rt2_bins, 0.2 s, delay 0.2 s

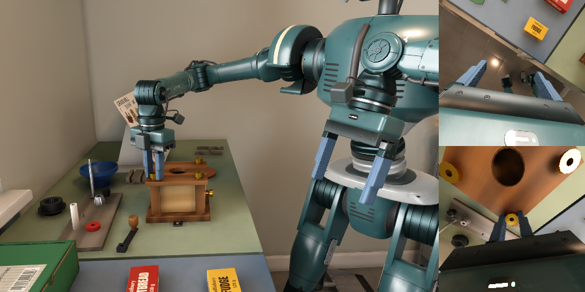R 403 -388 130, 0 0 -100, -25 97 0, 26. L 351 93 232, 30 -11 -95, -34 -94 0, 102. Base. Camera 845 333 444, -66 -70 -28, -73 68 0

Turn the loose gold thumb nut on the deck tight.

0 128 128 128 128 128 44 220 128 128 128 128 128 128 19 128 128 128
